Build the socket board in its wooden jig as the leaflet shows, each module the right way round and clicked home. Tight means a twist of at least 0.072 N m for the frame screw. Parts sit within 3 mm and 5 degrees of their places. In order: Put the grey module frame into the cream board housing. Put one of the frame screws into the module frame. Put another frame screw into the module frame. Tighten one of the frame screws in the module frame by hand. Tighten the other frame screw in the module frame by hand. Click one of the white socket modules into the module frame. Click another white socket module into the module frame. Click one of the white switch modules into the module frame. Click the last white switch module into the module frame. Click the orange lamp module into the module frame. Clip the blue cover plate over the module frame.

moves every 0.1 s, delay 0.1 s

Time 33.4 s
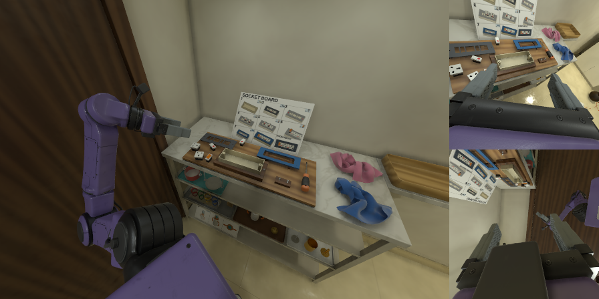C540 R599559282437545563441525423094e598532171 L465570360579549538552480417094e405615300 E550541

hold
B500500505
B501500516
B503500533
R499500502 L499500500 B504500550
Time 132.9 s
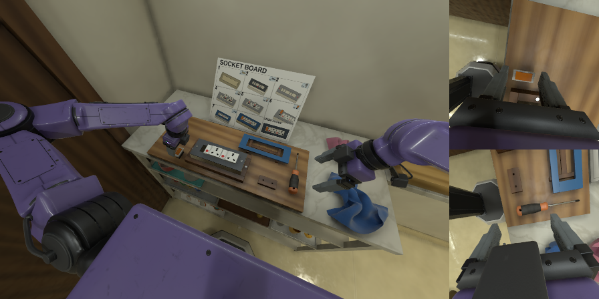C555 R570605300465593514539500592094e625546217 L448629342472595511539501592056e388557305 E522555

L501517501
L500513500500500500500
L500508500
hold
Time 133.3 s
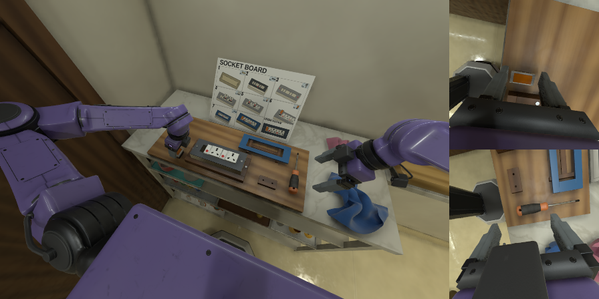C555 R570605300465593514539500592094e625546217 L448634343473596511538500592056e388558306 E522555

hold
hold
L500500500500500500476
hold
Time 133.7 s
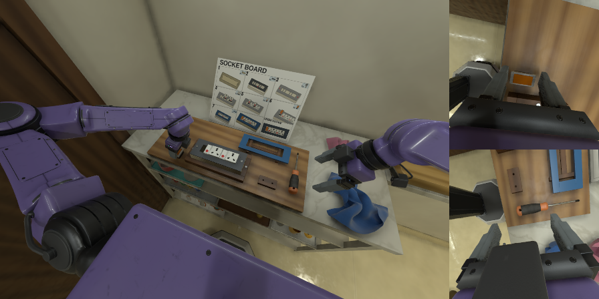C555 R570605300465593514539500592094e625546217 L448634343473595511538500592051e389558306 E522555

hold
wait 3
L500494500
L502486499
L511467499
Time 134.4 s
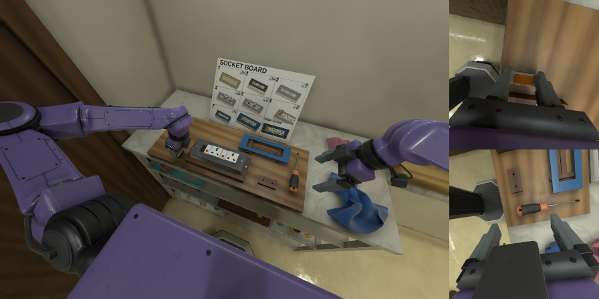C555 R570605300465593514539500592094e625546217 L448633343473595511538500592044e388558306 E522555

L523451499
L539444500
L552448499
L560466499
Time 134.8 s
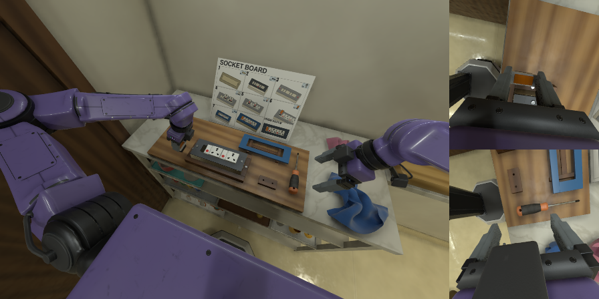C555 R570605300465593514539500592094e625546217 L455620343472595512538500592044e392553307 E522555

L560485498500500500500
L549504498
L535514498
L520515499
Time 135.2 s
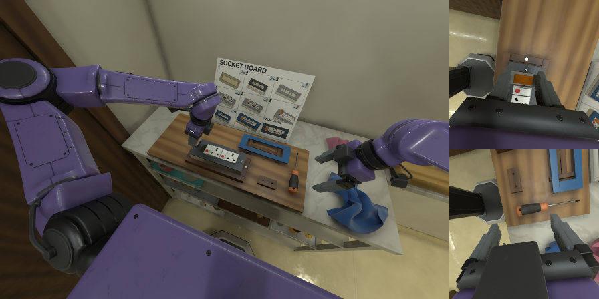C555 R570605300465593514539500592094e625546217 L473616342471595512538500592044e409543317 E522555

hold
hold
hold
hold
